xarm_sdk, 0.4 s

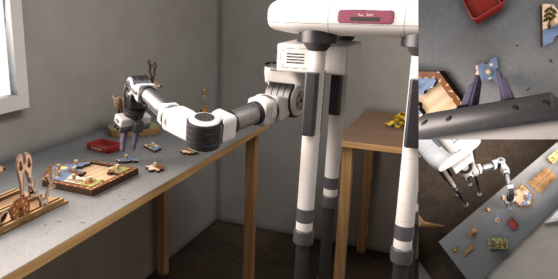R 728 139 906, 30 -14 -94, -42 -91 0, 30. Base. Camera -262 1586 1385, 42 -87 -25, -90 -43 1
arm.set_servo_cartesian([728.0, 139.3, 905.6, -179.9, -19.6, -24.9])
arm.set_gripper_position(235)
base.move(0.0, 0.0, 0.0)

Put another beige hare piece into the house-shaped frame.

arm.set_servo_cartesian([730.8, 137.9, 895.5, -179.9, -19.6, -24.3])
base.move(0.0, 0.2, 0.0)
